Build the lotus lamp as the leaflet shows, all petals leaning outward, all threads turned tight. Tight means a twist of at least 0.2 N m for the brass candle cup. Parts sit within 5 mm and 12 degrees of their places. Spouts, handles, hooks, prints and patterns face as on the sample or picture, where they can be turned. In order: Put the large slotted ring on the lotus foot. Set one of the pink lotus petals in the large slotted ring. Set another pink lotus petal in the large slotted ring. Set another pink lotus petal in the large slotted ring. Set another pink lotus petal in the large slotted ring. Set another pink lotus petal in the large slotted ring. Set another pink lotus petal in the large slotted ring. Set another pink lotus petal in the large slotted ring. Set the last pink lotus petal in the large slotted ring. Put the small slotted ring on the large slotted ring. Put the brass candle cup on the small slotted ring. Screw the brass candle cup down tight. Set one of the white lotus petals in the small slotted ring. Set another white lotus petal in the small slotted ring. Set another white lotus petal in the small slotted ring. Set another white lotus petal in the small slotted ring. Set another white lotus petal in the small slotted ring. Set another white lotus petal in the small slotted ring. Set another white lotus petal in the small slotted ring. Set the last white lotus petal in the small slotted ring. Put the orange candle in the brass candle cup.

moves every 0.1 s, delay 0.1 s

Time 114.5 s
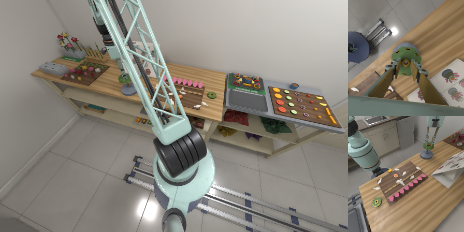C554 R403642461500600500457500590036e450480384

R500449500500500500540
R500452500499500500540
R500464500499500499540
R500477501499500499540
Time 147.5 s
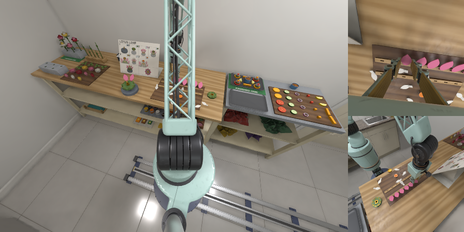C554 R506672482496599489595500470038e508497415

hold
hold
R500499501
R500493501
R499485501500501500500
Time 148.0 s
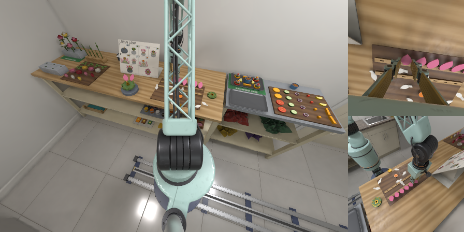C554 R506671482497599489595500470038e508497415

R493476499
R482471497500502500500
R465471494500507499500
R449475492500513499500
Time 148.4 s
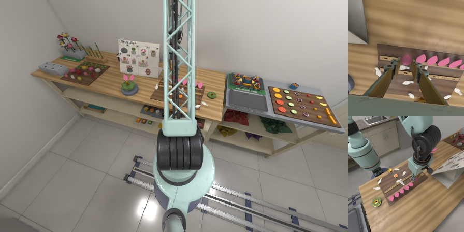C554 R501661482496599490594500467038e504489409

R439480490501517498500
R437484489502519499500
R436486487502520499500
R436487488502520500500
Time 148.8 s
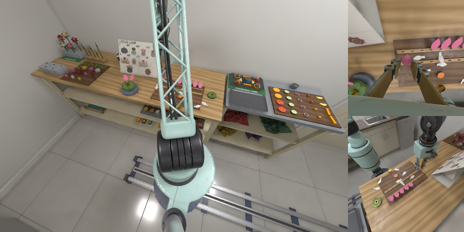C554 R476653477498600494583498444038e488483401

R435488488501520500500
R435490488501520500500
R435492488502520500500
R435493488502520500500
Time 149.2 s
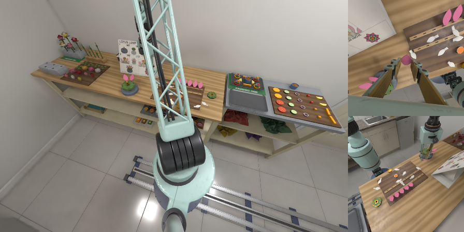C554 R449648473499600497563498422038e472481394

R436497489502518500500
R440502490501514500500
R454512492501509501500
R470519495501504502500
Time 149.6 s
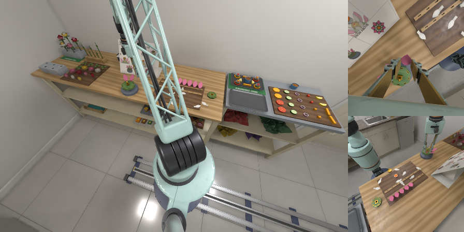C554 R423648468502600499543499410038e457483391

R486521498
R496516499500500502500
R501509501
hold
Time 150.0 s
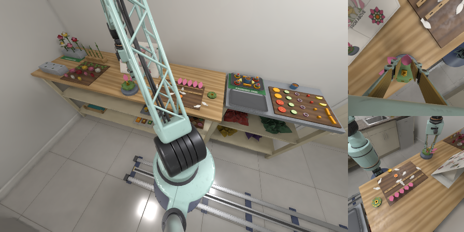C554 R417655467500600500541500409038e454487393

hold
R500500500
hold
hold
hold
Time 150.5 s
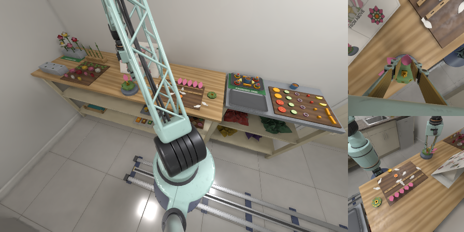C554 R417655467500600500541500409038e454487394

R500501500
R500503499502501501500
R500505499
R501506499502501501500
R501507500
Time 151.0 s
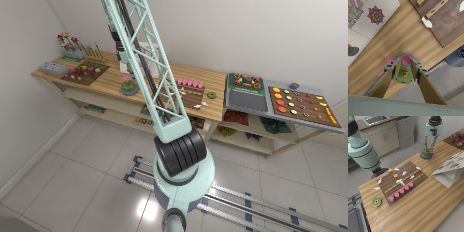C554 R417657467499600502540502408038e454486393

R500506500
R499505500
R500505500
R500504500
